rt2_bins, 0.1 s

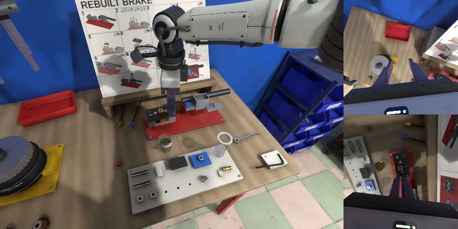R 523 1 95, 0 0 -100, 100 -3 0, 8. L 456 341 286, 18 18 -97, 70 -71 0, 58. Base. Head 0 48. Camera 149 0 482, 67 0 -74, 0 -100 0

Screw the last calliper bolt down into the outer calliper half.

0 128 128 128 128 128 132 209 128 128 128 128 128 128 140 128 128 128 128 128
